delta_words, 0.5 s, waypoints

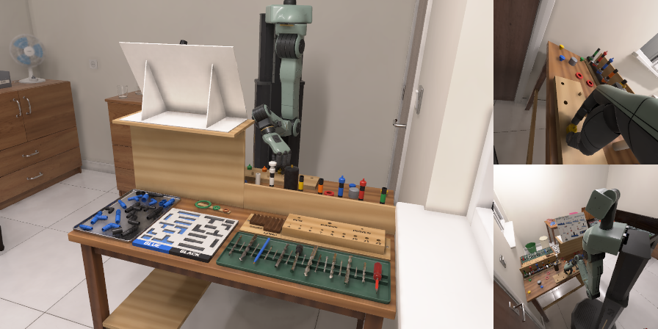R 159 612 1571, 0 100 0, 58 0 -82, 7, tips 19 38 148, 21 74 150, 8 53 86, -13 49 77. Base. Camera 642, 1 35 94, 100 -2 0

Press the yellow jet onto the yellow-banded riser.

R right 0 close 7t501510497i502489497m500500492r500500495 B500500500
